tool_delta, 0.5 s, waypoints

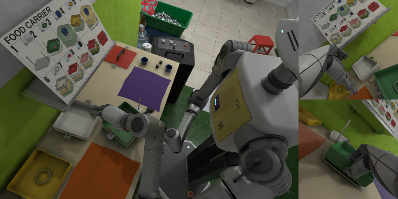R 65 955 383, -34 92 17, -80 -38 46, 0, tips 17 42 133, 25 57 135, 8 54 134, -12 52 131. L -81 683 333, -27 95 15, 83 31 -47, 104, tips 9 10 133, 25 -112 135, 6 -113 135, -11 -113 131. Base. Camera 1817, 11 83 54, 99 -14 0

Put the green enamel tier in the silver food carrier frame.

R499498506500500500500t502538479i495477488m497488492r501491495 L500500500 B500500500
